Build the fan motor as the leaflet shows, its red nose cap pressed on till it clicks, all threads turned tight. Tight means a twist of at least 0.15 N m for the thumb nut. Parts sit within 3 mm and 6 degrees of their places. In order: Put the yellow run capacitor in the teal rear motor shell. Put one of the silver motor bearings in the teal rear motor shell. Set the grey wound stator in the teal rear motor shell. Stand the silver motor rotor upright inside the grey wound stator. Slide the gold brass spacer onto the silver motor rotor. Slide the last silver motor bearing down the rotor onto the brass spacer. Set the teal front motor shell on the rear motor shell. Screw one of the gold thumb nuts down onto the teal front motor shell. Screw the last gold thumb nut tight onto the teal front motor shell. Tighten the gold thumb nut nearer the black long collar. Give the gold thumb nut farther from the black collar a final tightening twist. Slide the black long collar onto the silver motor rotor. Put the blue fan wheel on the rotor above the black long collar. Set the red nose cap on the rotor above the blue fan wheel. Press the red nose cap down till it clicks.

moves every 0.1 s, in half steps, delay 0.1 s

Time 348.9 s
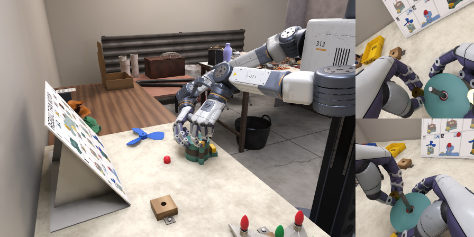C522 R513597447550560438422500437078t515498625i523591626m506591626r489543556l478542551e553564561 L517592434500600500571500570013t515469624i524442625m507440625r490460559l479460553e587537387

L500498500500540500500
L500498500500544500500
L500500500500544500500t500481494m499510496r499499499l500499499
L500500500502546499500e520492465
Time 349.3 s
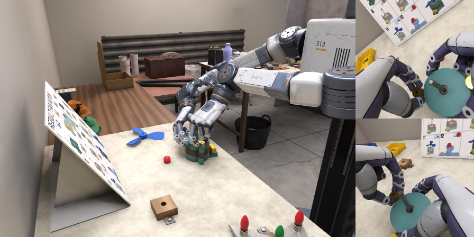C522 R513597447550560438422500438078t515498625i524591626m506591626r489543556l478542551e553564561 L517592434500600499586500551013t517469624i524441625m507440625r490459557l479460552e590536381

L500498500502546499500t499480493r500499499
L500500500501544502500t499479492i498510496m500510495r500499499
L501500502501544502500i498511496m500510495
L501498502500544500500t499477491m500511495
